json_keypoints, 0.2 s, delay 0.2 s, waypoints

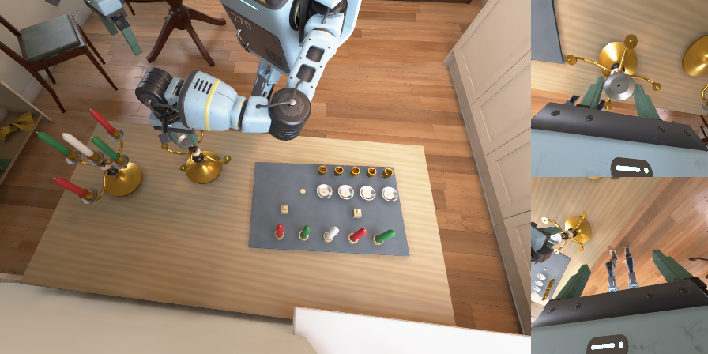R 489 -93 405, 0 0 -100, 0 -100 0, 110. L 541 136 209, 1 1 -100, 58 -81 0, 52. Base. Camera 659 614 837, -29 -31 -91, -69 72 -3
{"right": {"points": [489.3, -93.2, 524.5, 489.4, -28.0, 404.7, 489.5, -158.0, 404.4]}, "left": {"points": [539.4, 135.0, 328.5, 561.7, 107.0, 208.4, 519.7, 165.7, 208.6]}, "base": [0.0, 0.0, 0.000]}

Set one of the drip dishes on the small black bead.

{"right": {"points": [489.6, -93.1, 524.3, 489.5, -28.0, 404.4, 489.5, -158.0, 404.3]}, "left": {"points": [527.9, 130.3, 305.1, 548.8, 103.9, 185.0, 509.2, 159.4, 185.2]}, "base": [-0.3, 0.1, 0.000]}
